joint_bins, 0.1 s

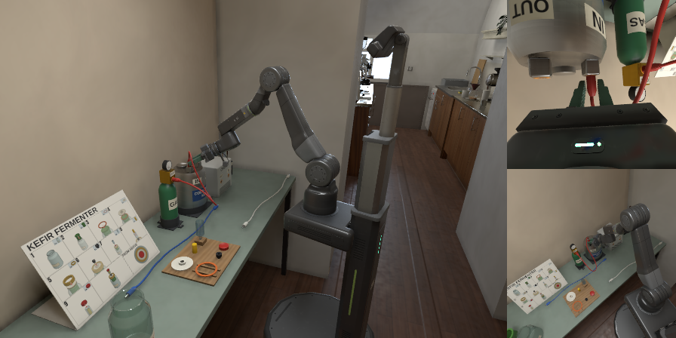R joints -4 41 85 95 33 65, 675 171 1055, 67 59 -46, -66 75 1, 22. Torso joints 525. Base. Camera -429 1208 1593, 54 -76 -36, -82 -58 1

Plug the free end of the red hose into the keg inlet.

129 126 130 127 129 128 71 128 128 128 128
